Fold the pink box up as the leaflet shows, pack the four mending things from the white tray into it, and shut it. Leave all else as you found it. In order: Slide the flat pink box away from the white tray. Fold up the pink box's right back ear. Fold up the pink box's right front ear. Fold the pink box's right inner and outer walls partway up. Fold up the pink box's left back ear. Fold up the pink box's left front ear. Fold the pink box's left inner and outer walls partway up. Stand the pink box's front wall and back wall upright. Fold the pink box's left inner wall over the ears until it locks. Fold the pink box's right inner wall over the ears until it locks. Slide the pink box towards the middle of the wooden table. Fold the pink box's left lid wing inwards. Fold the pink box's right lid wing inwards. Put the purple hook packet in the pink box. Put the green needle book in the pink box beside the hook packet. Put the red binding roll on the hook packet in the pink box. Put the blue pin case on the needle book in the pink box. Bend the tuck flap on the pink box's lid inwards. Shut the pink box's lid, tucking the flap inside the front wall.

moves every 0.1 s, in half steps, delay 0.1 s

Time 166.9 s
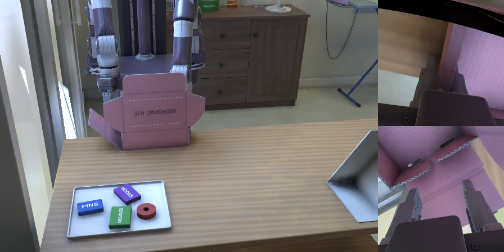C527 R430657583504599487482487403058e416551638 L494683593506600501402506483016e495569632

R468492498498536494500
R469494494498536494500
R469496494498536494500
R469496494499536493500
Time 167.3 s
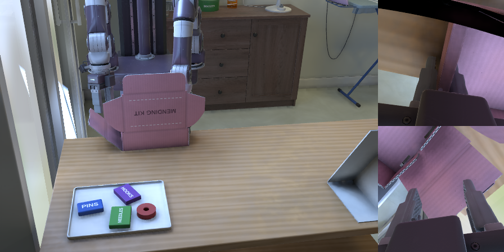C527 R423655582504598483455486412058e413550641 L494683593506600501402506483016e495569632

R469496494499536493500
R468496492499538493500
R468496492499538493500
R468496492499536493500
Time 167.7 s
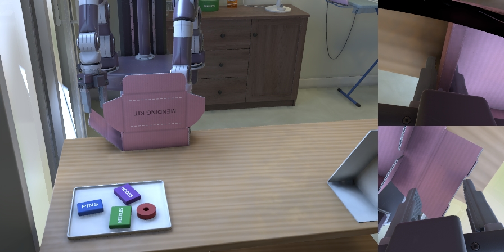C527 R416654580505598481432490428058e410550641 L494683593506600501402506483016e495569632

R468496492499536493500
R469496494499536493500
R471496493499536493500
R470496491498536494500
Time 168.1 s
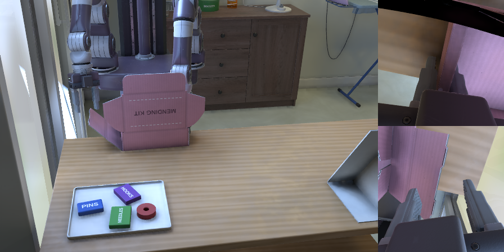C527 R409654578506598479414494449058e407550641 L494683593506600501402506483016e495569632

R468496492498536494500
R469496494499536493500
R472496494501534494500
R482498497500522497500
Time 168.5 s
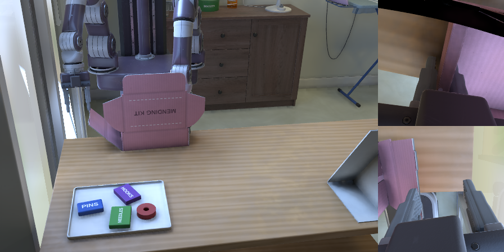C527 R402653576506597477403499474058e404550640 L494683593506600501402506483016e495569632

hold
hold
hold
hold
hold
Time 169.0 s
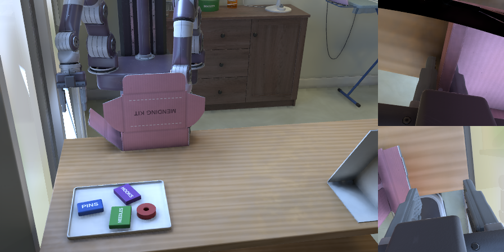C527 R399653576505597476401501484058e403550640 L494683593506600501402506483016e495569632

R503498500
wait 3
R498520501
R494542499
R497550500
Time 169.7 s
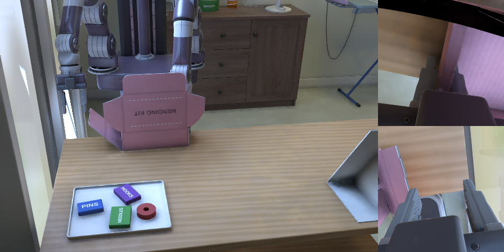C527 R399656576505597476401501484058e403551639 L494683593506600501402506483016e495569632

R506540501
R525514506499500498500
R546488509500500497500
R561470512502500493500
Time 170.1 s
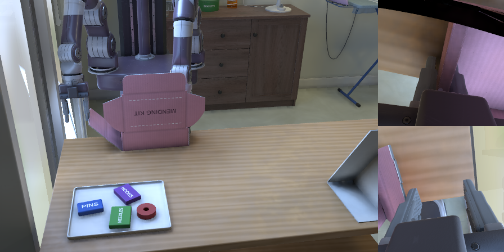C527 R402662576506597476401502484057e403554634 L494683593506600501402506483016e495569632

R567466513504500486500
R570468513505500483500
R574474512505500483500
R578484517505498483500
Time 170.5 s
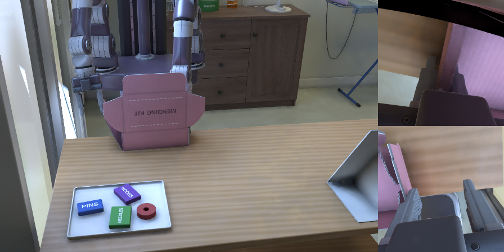C527 R416656579514597479402511484058e407551639 L494683593506600501402506483016e495569632

R577492520506498485500
R573502518508498491500
R570514513512498496500
R563528511517496499500
